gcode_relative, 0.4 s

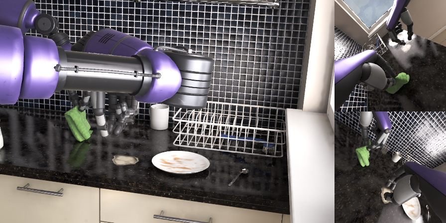R 627 205 112, 0 0 -100, 84 54 0, 24, tips 26 56 217, 41 107 219, 11 107 219, -17 70 116, -38 69 104. L 635 488 133, 1 1 -100, -68 73 0, 0, tips 26 -66 218, 42 -91 219, 10 -92 220, -18 -75 98, -39 -73 89. Camera -12 -1170 614, 52 81 -27, 85 -53 4

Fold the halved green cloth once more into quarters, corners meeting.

T1 G91 G1 X0.0 Y0.0 Z0.0 A0.0 B0.0 C0.0 S25.0
T2 G91 G1 X-0.7 Y-0.1 Z-1.3 A-0.4 B0.1 C-4.1 S0.0
